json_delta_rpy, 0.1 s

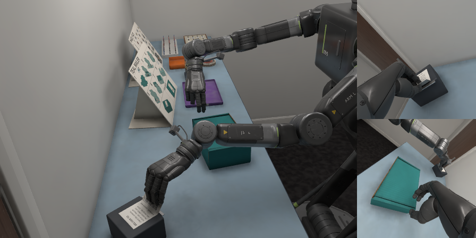R 553 -3 1032, 0 0 -100, 6 100 0, 30, tips 15 24 124, 24 69 125, 7 69 125, -10 40 66, -21 39 60. L 731 446 1000, 38 28 -88, -71 -53 -47, 0, tips 15 -38 125, 21 -52 126, 4 -52 126, -12 -51 122, -27 -52 109. Base. Camera 636 1141 1617, 1 -88 -48, -100 4 -8

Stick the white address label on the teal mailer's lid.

{"left": {"position": {"x": 0.8, "y": 1.2, "z": 5.0}, "thumb": {"thumb_x": 1.1, "thumb_y": -5.2, "thumb_z": -1.9}, "index": {"index_x": 0.0, "index_y": 3.2, "index_z": -1.1}, "middle": {"middle_x": 0.0, "middle_y": 2.0, "middle_z": -1.0}}}
